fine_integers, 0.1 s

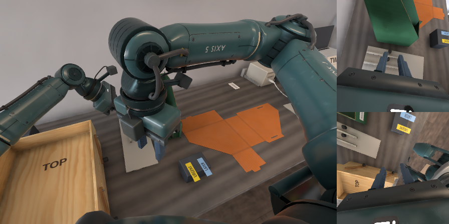R 303 -78 218, 0 0 -100, -86 -50 0, 40. L 555 -72 124, -5 -64 -76, -100 10 -1, 28. Base. Head -23 42. Camera 106 -33 498, 68 -30 -67, -40 -92 0
30261,-7770,21839,-27240,15631,21,3954,55546,-7199,12360,17110,-18966,6398,2823,0,0,0,-4089,7306

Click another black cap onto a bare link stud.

30258,-7785,21840,-27232,15629,31,3954,55937,-11076,8762,17221,-18868,6345,2823,-18,16,3,-4089,7306
